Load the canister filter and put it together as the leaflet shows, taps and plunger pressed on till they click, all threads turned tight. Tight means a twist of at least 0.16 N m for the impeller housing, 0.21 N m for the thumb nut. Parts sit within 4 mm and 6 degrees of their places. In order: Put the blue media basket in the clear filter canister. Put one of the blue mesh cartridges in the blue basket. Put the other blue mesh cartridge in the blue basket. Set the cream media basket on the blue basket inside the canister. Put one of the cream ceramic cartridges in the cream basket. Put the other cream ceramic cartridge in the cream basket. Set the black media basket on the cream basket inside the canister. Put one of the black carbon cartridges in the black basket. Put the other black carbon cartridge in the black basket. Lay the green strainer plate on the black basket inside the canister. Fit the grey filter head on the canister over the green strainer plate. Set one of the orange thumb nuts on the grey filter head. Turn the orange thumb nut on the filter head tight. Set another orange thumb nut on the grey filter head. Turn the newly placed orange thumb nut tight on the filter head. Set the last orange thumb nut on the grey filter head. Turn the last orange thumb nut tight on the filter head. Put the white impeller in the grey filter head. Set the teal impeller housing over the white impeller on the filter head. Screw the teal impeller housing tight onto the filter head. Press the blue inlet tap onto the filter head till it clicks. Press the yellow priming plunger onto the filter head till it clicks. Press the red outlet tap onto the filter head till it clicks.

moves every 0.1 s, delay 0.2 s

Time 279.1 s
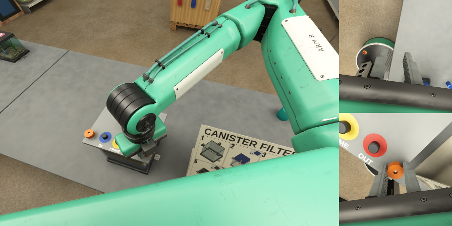C555 R482610295499600500590501544027e555540350 L359581298500600500531500595028e337552212

R501500499501558499500
R501500499501553499500e498496500
R501500499500533499500
R501500499500512500500
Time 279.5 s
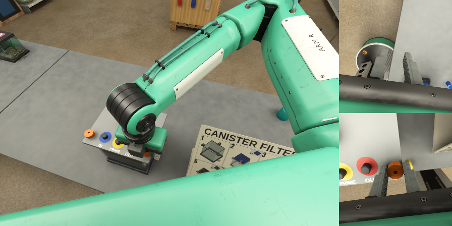C555 R482610295500600500592500462027e555540350 L359580298500600500531500595028e337552212

R501500499500502500500
hold
R501500499500500500510
R501500499500499500508
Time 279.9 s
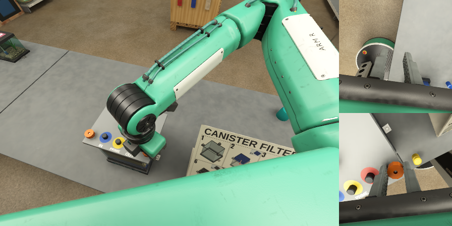C555 R482611295500600500577500436027e555539350 L359581298500600500531500595028e337552212

R501500499500494500500
R501499500500475500500
R501498500500456500500
R502498499500446500500
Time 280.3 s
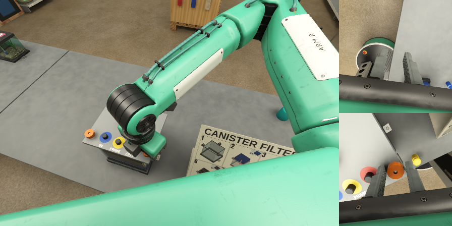C555 R482611295500600500582500443035e555539350 L359581298500600500531500595028e337552212

R502499499499443500500
R501500499499443500500e500501500
R501500499500443500500
R501499499500442500500
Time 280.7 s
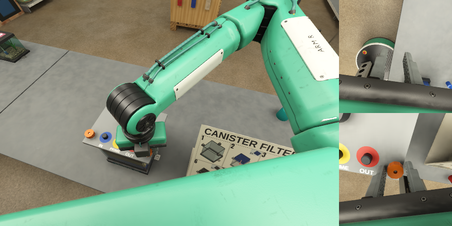C555 R482610295500600500598500518035e555541350 L359581298500600500531500595028e337552212

R501499499499442500500
R501499499499443500500
R502499499500442501500e501501500
R501499499500442501500
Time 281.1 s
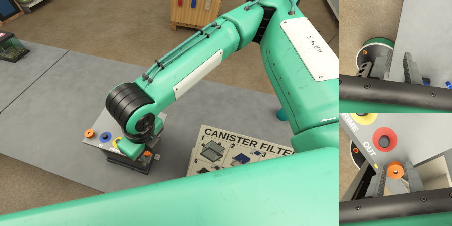C555 R482610295500600500551500586035e555541350 L359581298500600500531500595028e337552212

R501500499500442500500
R501500499500443500500
R501499500500446500500e500499500
R501499500500465500500
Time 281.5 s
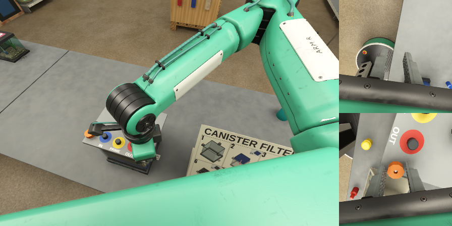C555 R482610295500600500469500595035e555542350 L359581298500600500531500595028e337552212

hold
hold
R502499499500500500500
hold
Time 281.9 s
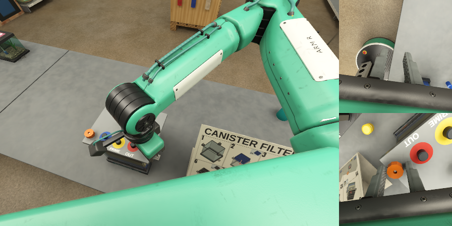C555 R482610295500600500433500574035e555542350 L359580298500600500531500595028e337552212

hold
R501500499500501500483
R501500499500506500500
R501500499500526500500
R501500499500547500500
R501500499501557500500
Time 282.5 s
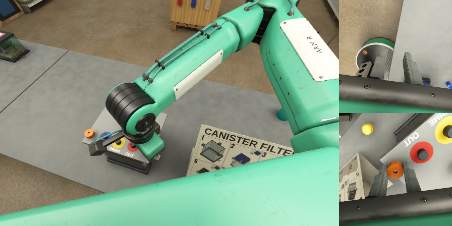C555 R482610295500600500435500576027e555542350 L359580298500600500531500595028e337552212

R501500499501558500500
R501500499501559500500e501497501
R501500499501558500500
R501500500501546500500
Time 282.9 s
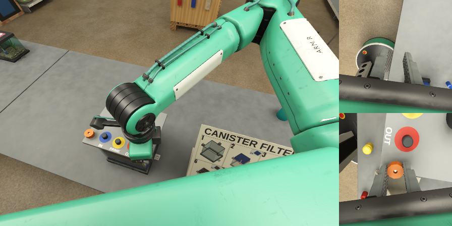C555 R482610295500600500506500600027e555542350 L359580298500600500531500595028e337552212

R501499500501535500500
R501499500501529500500
R501499500501528500500
R501499500501528499500e497495499
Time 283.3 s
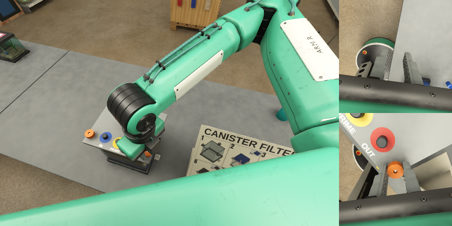C555 R482611295500600499569501572027e555542350 L359581298500600500531500595028e337553212

R501499500501528499500
R501499500501528499500
R501499500501527500500
R501499499501521500500
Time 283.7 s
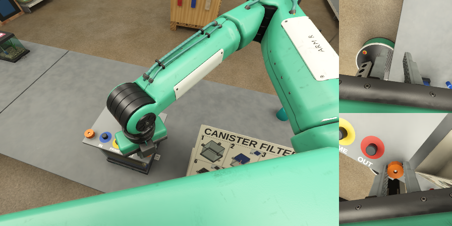C555 R482610295500600499592500539027e555541350 L359581298500600500531500595028e337552212

R502499498500514500500
R501499499500510500500
R501499499500509500504
R501499499500510500500
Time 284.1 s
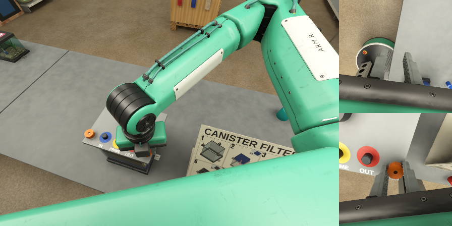C555 R482610295500600500600500509025e555540350 L359581298500600500531500595028e337552212

R501499499500510500500
R501499499500497500500
hold
hold
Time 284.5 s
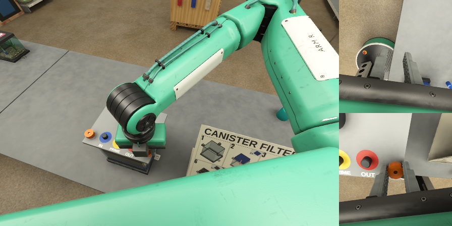C555 R482610295500600500600500496025e555540350 L359581298500600500531500595028e337552212

hold
hold
R501499499500503500500
R501499499500507500500
R501499499500507500500
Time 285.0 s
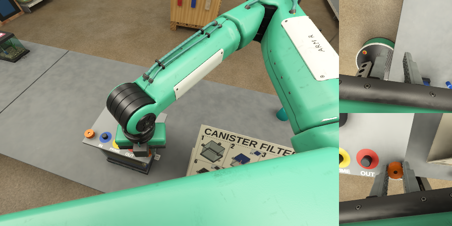C555 R482610295500600500600500501025e555541350 L359581298500600500531500595028e337552212

hold
hold
R501499499500501500513
hold
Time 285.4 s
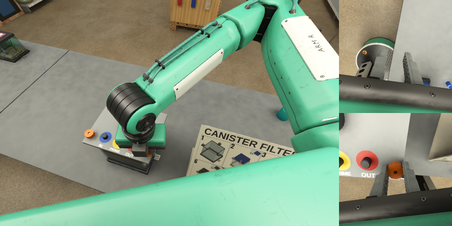C555 R482610295500600500600500495025e555541350 L359581298500600500531500595028e337552212

hold
hold
hold
hold
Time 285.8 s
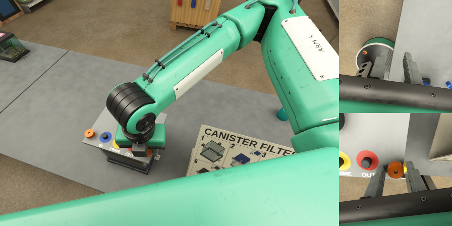C555 R482610295500600500600500494038e555540350 L359581298500600500531500595028e337552212

R502485500500500500512
R504472502
R514473510
R527482519
R540491529
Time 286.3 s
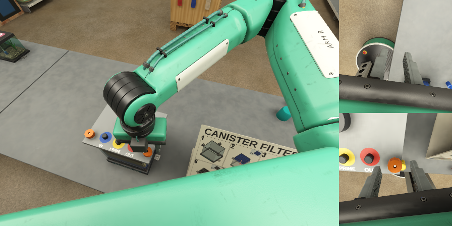C555 R483603296500600500600500494050e557537350 L359581298500600500531500595028e338552212

R549497536
R553502537
R552504535e573509478
R552506534e570509472
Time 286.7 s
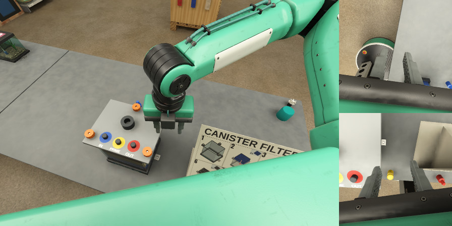C555 R501600309500600500600500494050e582536347 L359581298500600500531500595028e337552212

R553507534e567512467
R554508533e562512463
R555509532e556513460
R555510531500499500500e549512458
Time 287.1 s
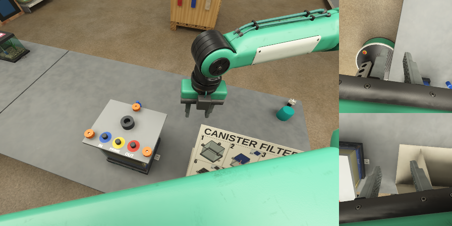C555 R523603324500600500600500494050e612541335 L358581298500600500531500595028e337553211

R555511530e544510457
R556511530
R556511528
R556512528
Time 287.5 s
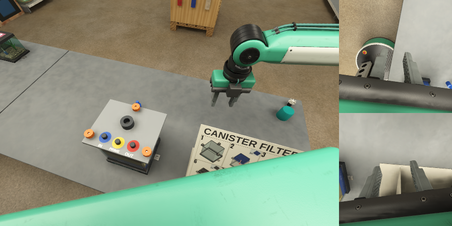C555 R546607337499600499600501495050e634546316 L358580298500600500531500595028e337552212

R555512526
R557513525
R557513524
R558514524
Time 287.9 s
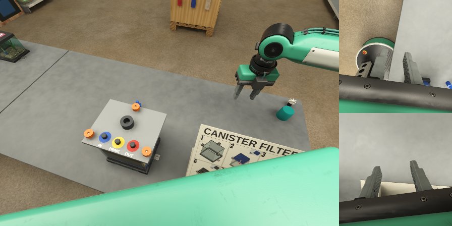C555 R570612349499600499600501495050e646550299 L358580298500600500531500595028e337552212

R557514523
R556514521
R558515520
R558515519
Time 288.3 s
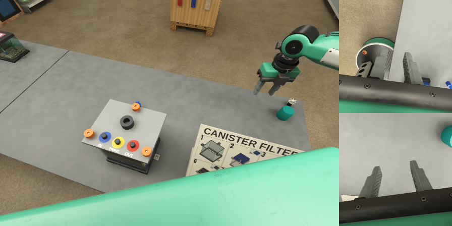C555 R595619359500600499600500495050e652553287 L358580298500600500531500595028e337552212

R559516518
R557517517e502499498
R558518516e501499501
R556519515e499501505
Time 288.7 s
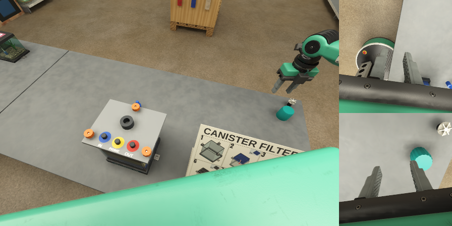C555 R621626367500600499600500495050e653554282 L358580299500600500531500595028e337552212

R553520513e497502509
R542519511
R528517507
R514511503
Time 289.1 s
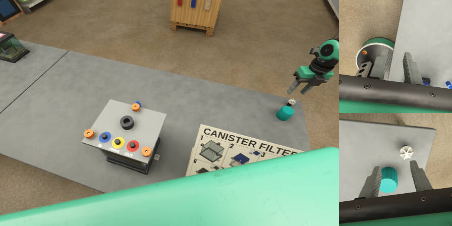C555 R644635373500600499600500495050e653555283 L358581299500600500531500595028e337553212

hold
hold
hold
hold
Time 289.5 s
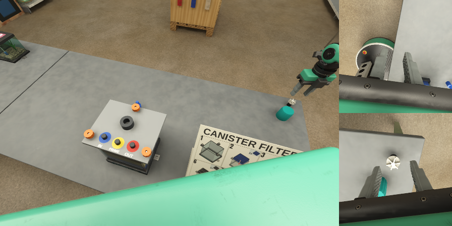C555 R650639374500600500600500495050e652555286 L358581298500600500531500595028e337552212

hold
R498499499
R497499499
hold
hold
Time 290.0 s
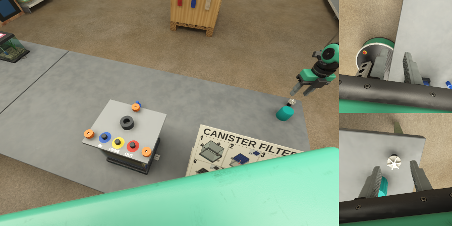C555 R649639374500600500600500495050e652555286 L358581298500600500531500595028e337552212

hold
R499511495
R497523492
R498527493
R499523496
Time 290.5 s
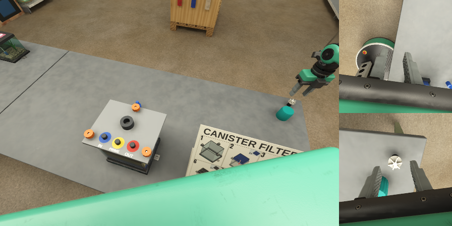C555 R649641374500600500600500495050e652556286 L358581298500600500531500595028e337552212

R500513498
R500504499
hold
hold
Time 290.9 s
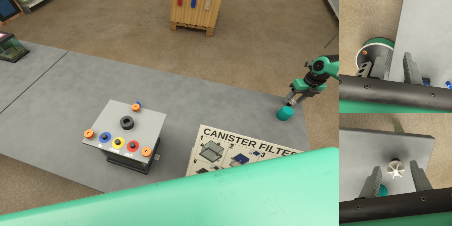C555 R648650372500600500600500495050e651557287 L358581298500600500531500595028e337552212

hold
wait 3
R500498499501500500476
hold
R500499499
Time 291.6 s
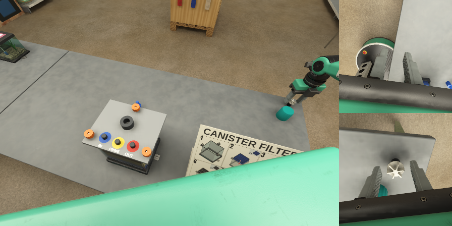C555 R648651372500600500600500495046e651557287 L358581298500600500531500595028e337552212

hold
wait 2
R497486499
R490472499
R473466497
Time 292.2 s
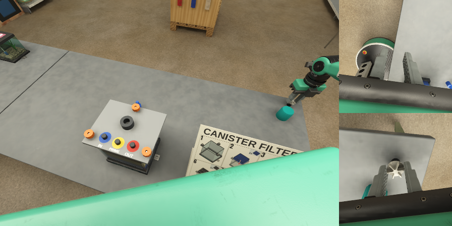C555 R648650372500600500600500495029e652557287 L358581298500600500531500595028e337552212

R456467496
R446469495
R443473495
R441476494e496495511 Le500501501
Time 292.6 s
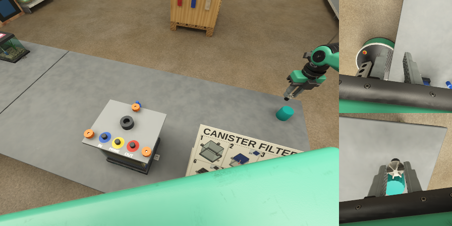C555 R635636371500600501600500495029e653555284 L358581298500600500531500595028e337553212

R439477492e494494515
R440478491
R439479490
R440480489
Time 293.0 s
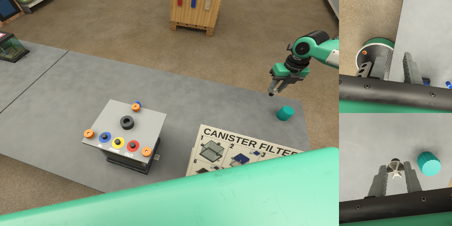C555 R609626369500600501600500495029e652554287 L358580298500600500531500595028e337553212

R440481488
R440481487e484493529
R440481486e481490532
R441482485e479491533
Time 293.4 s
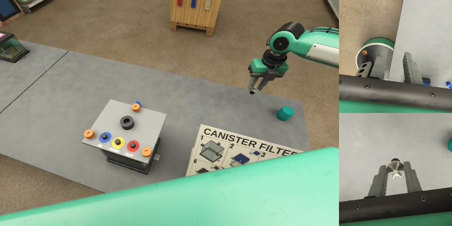C555 R583618365500600501600500495029e648552296 L358581298500600500531500595028e337553212

R441483484e474493536
R441483484e471491537
R441484482e466490538
R441484481e464489537
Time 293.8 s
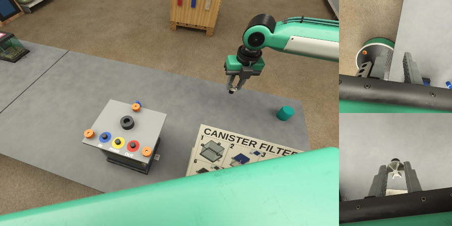C555 R557610359500600501600500495029e639549310 L358581298500600500531500595028e337553212

R442484480e460490536
R441483479e454488536
R443485478
R443486478
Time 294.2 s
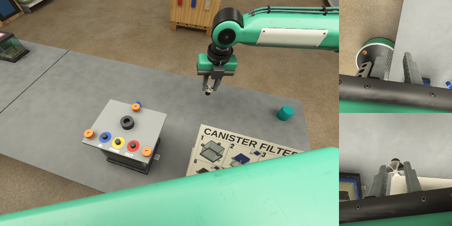C555 R532604351500600501600500495029e624544326 L358580298500600500531500595028e337552212

R443487476
R443487476e442486524
R443487474500500500500
R444488473
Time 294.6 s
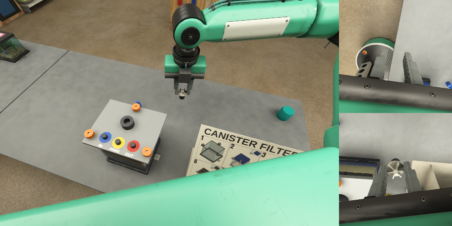C555 R506598341500600500600500495029e602539340 L358581298500600500531500595028e337553211

R445489472
R445491472
R448494472e440492504
R458500476
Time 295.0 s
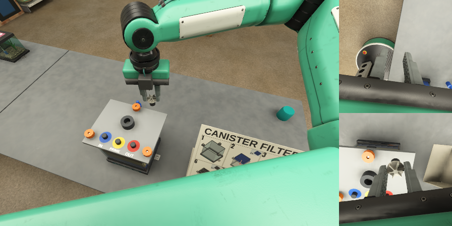C555 R482593330501600500600499495029e576534347 L359580298500600500531500595028e337553212

R471504482
R486504491
hold
hold
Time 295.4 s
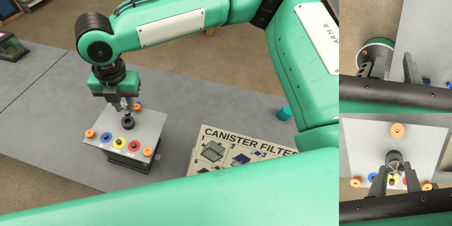C555 R465594322501600500600499495029e555532349 L359581298500600500531500595028e338553212

R502499499
hold
hold
hold
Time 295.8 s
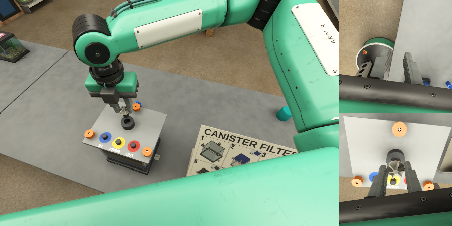C555 R465594322500600500600500495029e553532348 L359581298500600500531500595028e337553212

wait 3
R502499499
R503499499
hold
hold
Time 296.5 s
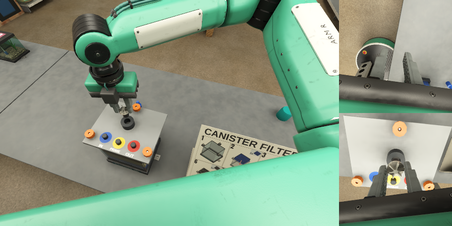C555 R465594322500600500600500495029e554533348 L359581298500600500531500595028e337553212

hold
R500503497
R499510494
R499514493
R500514496
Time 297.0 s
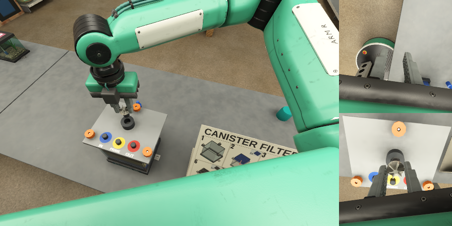C555 R465595321500600500600500495029e554533349 L359581298500600500531500595028e337553212

R501510498
hold
R502500499
hold
